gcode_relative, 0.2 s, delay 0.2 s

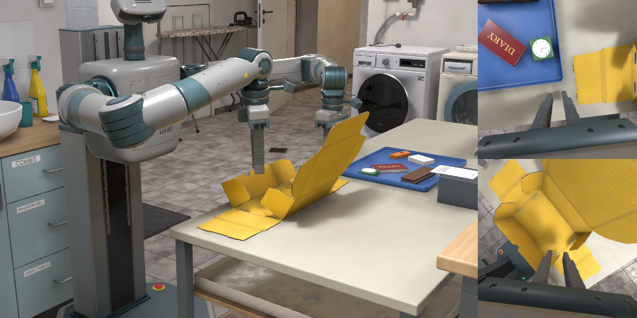R 572 -99 124, -1 9 -100, 67 -74 -8, 27. L 554 319 33, 0 0 -100, -1 -100 0, 24. Base. Camera 1412 -1330 570, -57 78 -28, 81 59 0

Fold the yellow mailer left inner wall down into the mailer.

T1 G91 G1 X1.1 Y-2.9 Z-1.6 A-0.9 B-0.1 C8.3 S92.9
T2 G91 G1 X0.0 Y0.0 Z0.0 A0.0 B0.0 C0.0 S73.6
